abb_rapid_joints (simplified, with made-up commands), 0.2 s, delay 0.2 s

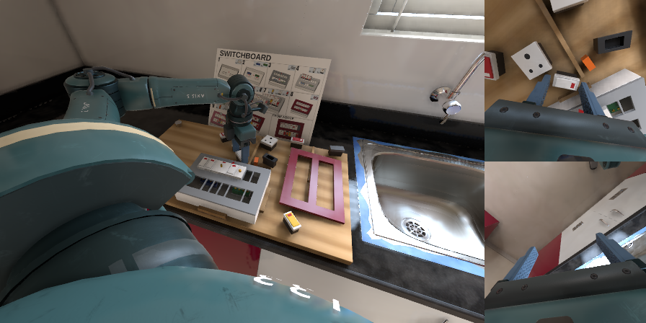R joints 116 2 84 76 66 100 99, 390 -546 301, 0 0 -100, 0 100 0, 110. L joints 74 79 -80 106 -95 85 9, 401 415 54, 0 0 -100, -30 -95 0, 55. Torso joints 386. Base. Head 47 43. Camera 85 61 469, 49 54 -69, 74 -68 0
T_ROB_R: MoveAbsJ [115.9,1.7,84.4,76.2,65.7,100.2,98.6], v10, fine, tool0;
T_ROB_R: g_MoveTo 110.0;
T_ROB_L: MoveAbsJ [73.7,79.1,-80.4,105.6,-94.7,84.7,9.1], v10, fine, tool0;
T_ROB_L: g_MoveTo 54.5;
Set_torso [386.1];
Set_base [0.0,0.0,0.0];
Set_head [47.4,43.4];

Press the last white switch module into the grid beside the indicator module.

T_ROB_L: MoveAbsJ [73.8,79.0,-80.3,105.6,-94.6,85.0,9.5], v10, fine, tool0;
T_ROB_L: g_MoveTo 33.2;
Set_base [-0.1,0.0,0.0];
Set_head [47.3,43.3];
